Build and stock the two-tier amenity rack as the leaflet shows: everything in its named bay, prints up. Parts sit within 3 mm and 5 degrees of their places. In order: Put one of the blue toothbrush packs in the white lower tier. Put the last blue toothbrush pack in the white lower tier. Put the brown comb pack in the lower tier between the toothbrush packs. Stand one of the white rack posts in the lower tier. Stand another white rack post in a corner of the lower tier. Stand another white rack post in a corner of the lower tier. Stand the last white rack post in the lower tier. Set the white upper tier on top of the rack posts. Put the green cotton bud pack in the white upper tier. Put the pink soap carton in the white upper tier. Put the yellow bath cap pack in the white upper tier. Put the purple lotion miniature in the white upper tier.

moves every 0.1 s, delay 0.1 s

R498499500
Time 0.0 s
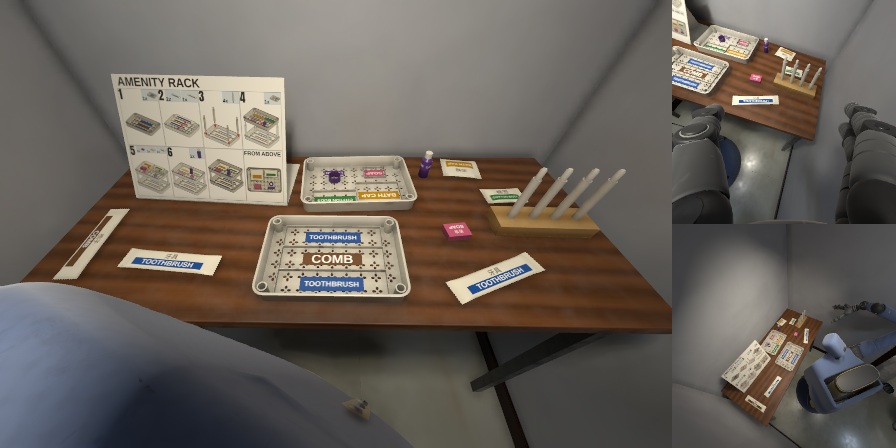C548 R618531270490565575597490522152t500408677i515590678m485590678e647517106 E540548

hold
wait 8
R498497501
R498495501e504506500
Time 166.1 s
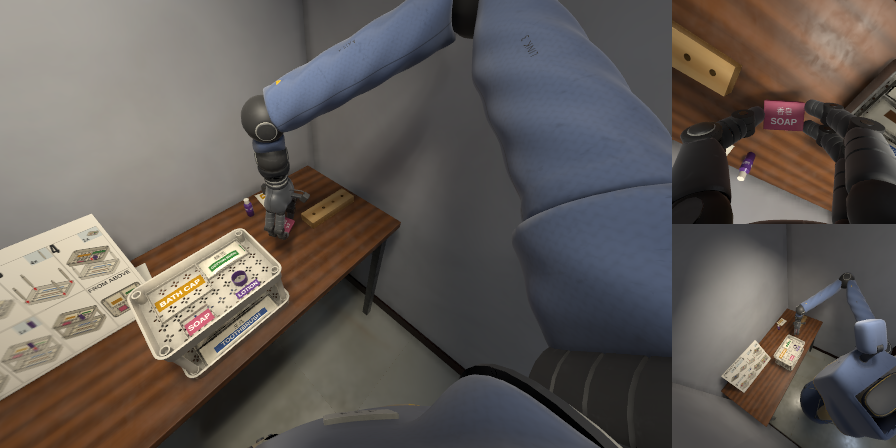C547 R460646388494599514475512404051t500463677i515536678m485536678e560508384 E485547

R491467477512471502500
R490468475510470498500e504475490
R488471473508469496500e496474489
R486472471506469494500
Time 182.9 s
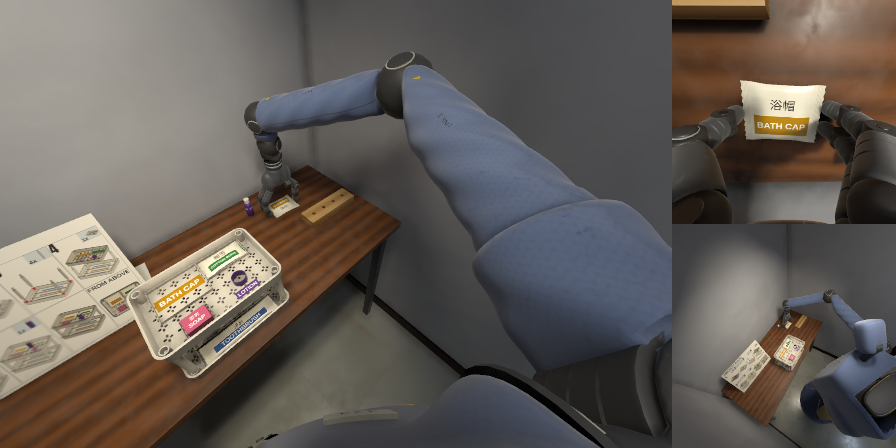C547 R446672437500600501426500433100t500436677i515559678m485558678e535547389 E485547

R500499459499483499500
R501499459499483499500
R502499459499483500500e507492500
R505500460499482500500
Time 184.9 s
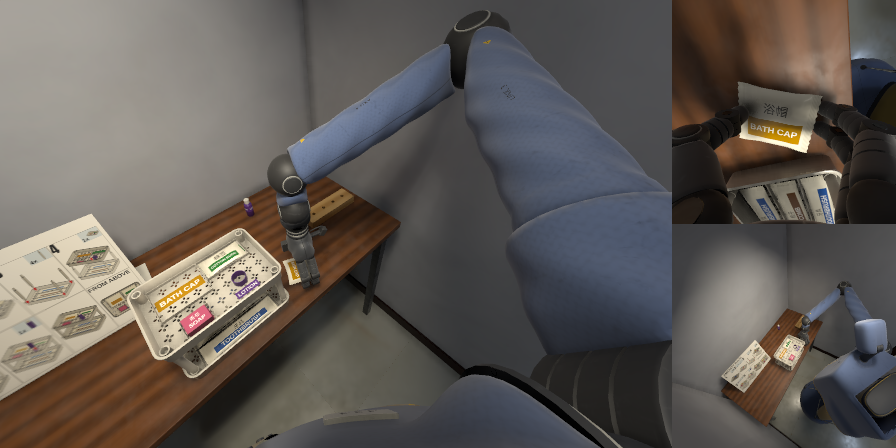C547 R475673362500600501547501412088t500442676i515553677m485552678e564532389 E485547

R518500465500482500500e506499499
R517500468500483500500i500497500m500498500
R513499474499487499500t500503500
R509499482499491499500m500498500
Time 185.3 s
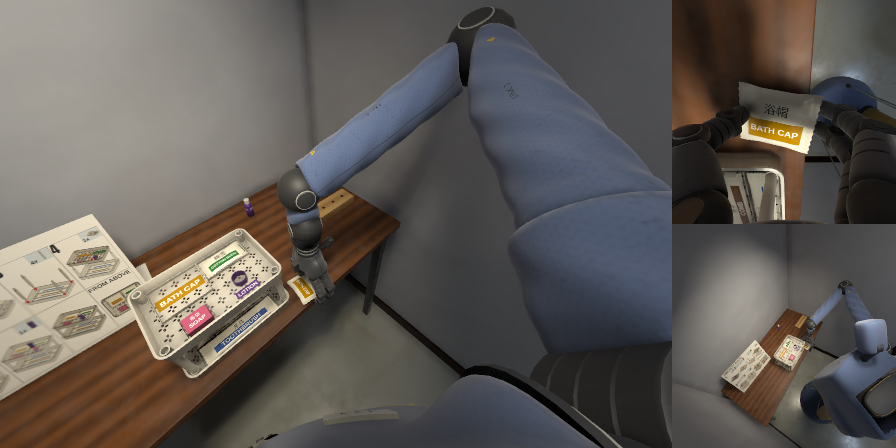C547 R483673348499600501568501427085t500443676i515551677m485550678e565530389 E485547

Ri500497500
Rt500503500
hold
Rm500498500
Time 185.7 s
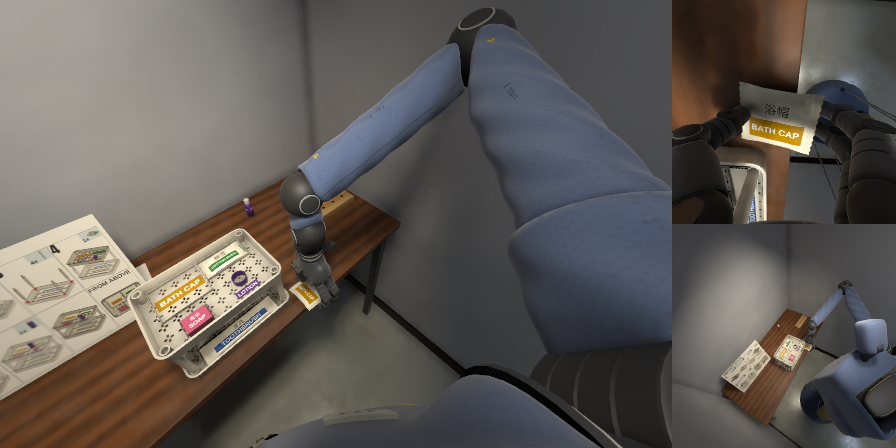C547 R485673345500600500572500431083t500444676i515550678m485549678e566530389 E485547

R500500498t500503500i500497500
R502500495t500504500m500498500
R504500494i500497500m500498500
R505501494i500497500m500498500
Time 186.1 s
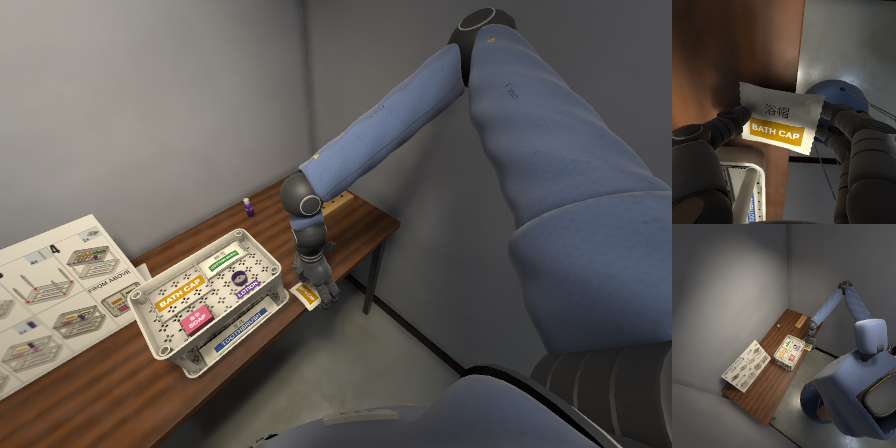C547 R485673344500600500572500430080t500445676i515548678m485548678e566531389 E485547

R504501495i500499500m500499500
R502500496t500496501i500507501m500507501
R501499497t500488501i500517501m500518501
R500498498t500485500i500521500m500522500
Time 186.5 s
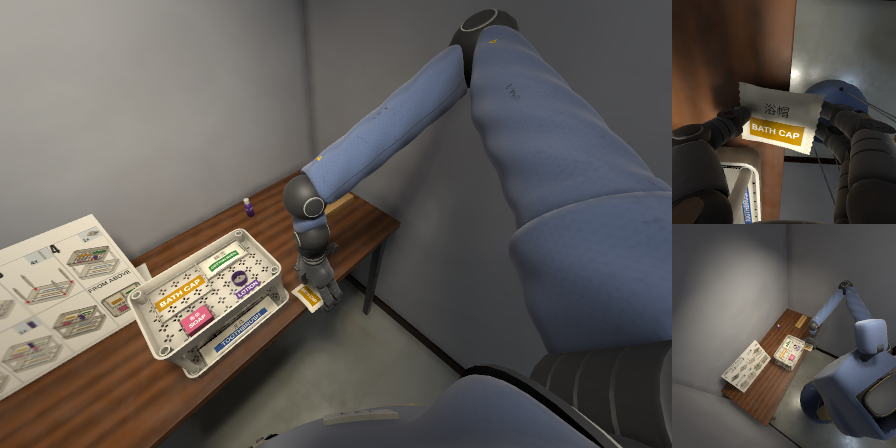C547 R487673343499600500572501430084t500443676i515551678m485550678e567531389 E485547

R499495499t500484499
R499490499500502500500t500491499i500509499m500509499
R500487497500508500500t500507500i500496500m500496500
R500491495500519500500i500495500m500495500e504495499
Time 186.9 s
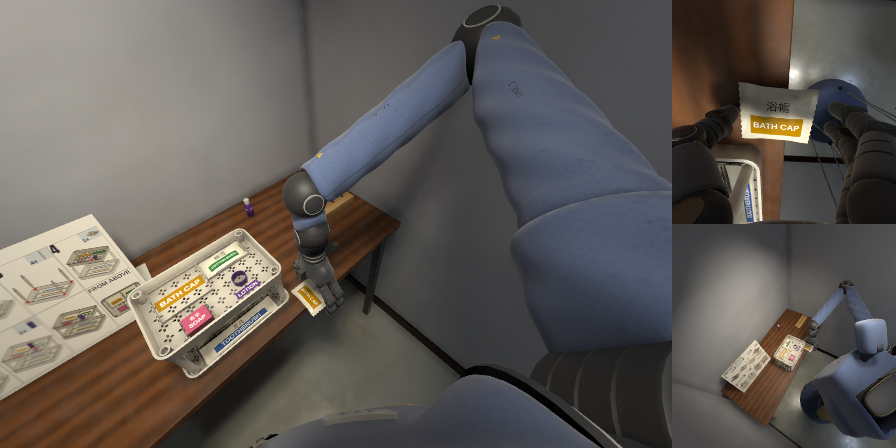C547 R487671343500600500571500430118t500428676i515569678m485569678e567530388 E485547

R500496494499528499500e502500500
R501499494499534499500i500495500m500495500e504505501
R501499494500536500500t500499500e506507501
R501499493500536500500t500499500e505506501
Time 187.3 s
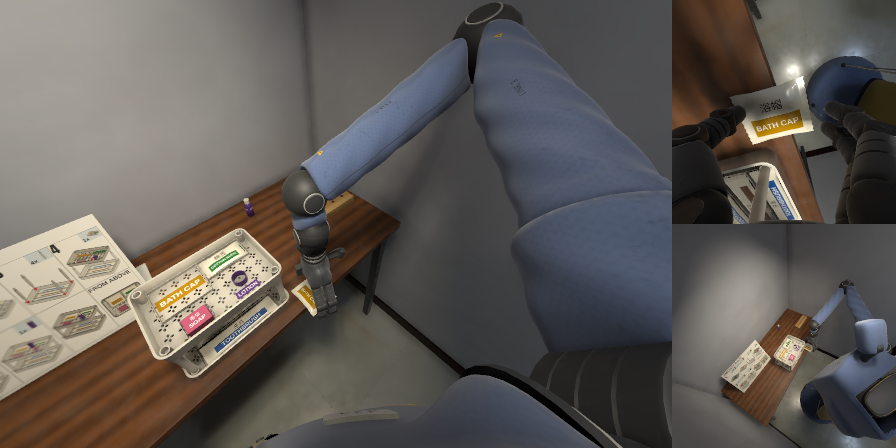C547 R488669341500600500535500406103t500437677i515563678m485563678e568529388 E485547

R502499492499536500500t500499500i500499500m500500499e505506500
R501499493499536500500t500502500i500497500m500497500e505505500
R501499494500537500500t500501500i500499500m500499500
R501499494500537500500t500502500i500498500m500498500
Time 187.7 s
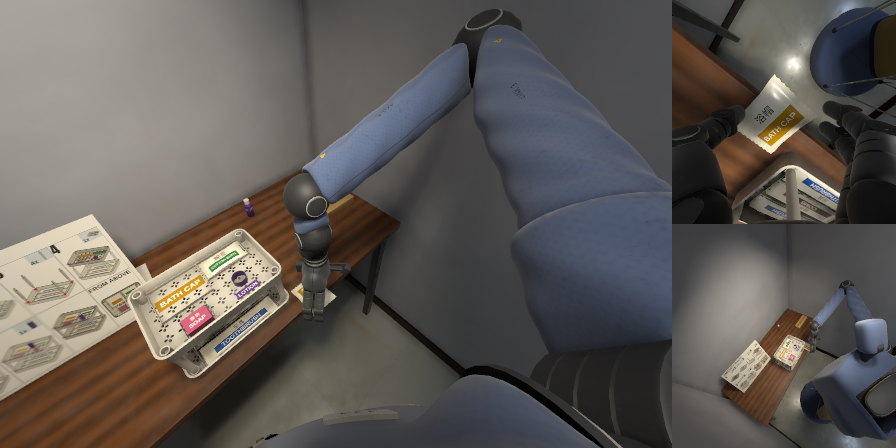C547 R488669339499600499483499401100t500437677i515560678m485560678e568531389 E485547

R501499493500536500500i500501500m500501500
R501499493499536499500e504504501
R501499493499533499500m500501500e501504500
R501500494500526500500e503503500
